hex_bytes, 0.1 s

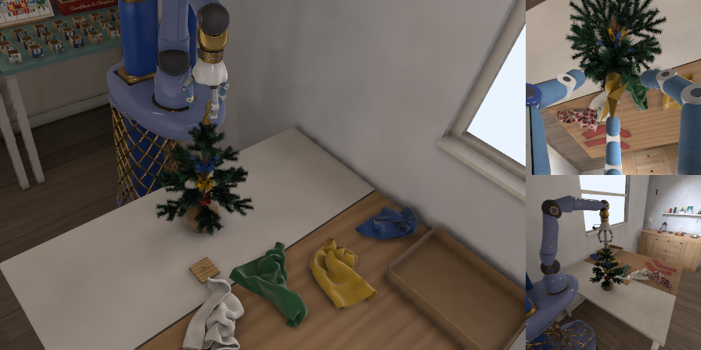R -58 737 1030, -1 100 -2, 99 1 -17, 68, tips 0 -42 146, 36 21 146, -36 21 146. Base. Camera 1211, 9 68 72, 99 -13 0

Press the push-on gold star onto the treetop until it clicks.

8047F977A80080080082E800800800800800800800800800800800800
